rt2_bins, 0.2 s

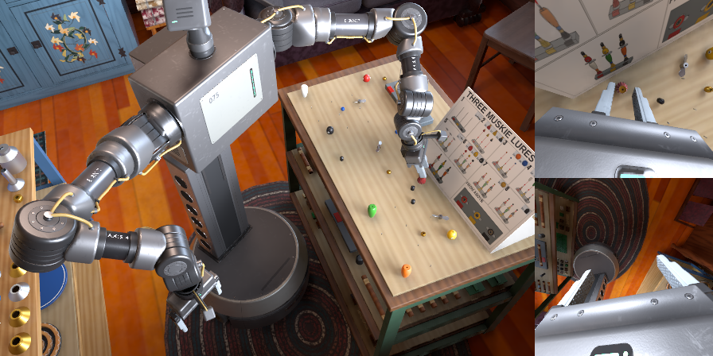R 365 -430 241, 0 0 -100, 0 -100 0, 110. L 547 389 75, 36 13 -92, 34 -94 0, 32. Base. Camera 857 -604 1355, -44 41 -80, 76 64 -9

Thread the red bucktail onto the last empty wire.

0 128 128 128 128 128 128 0 127 128 116 128 128 128 181 128 128 128
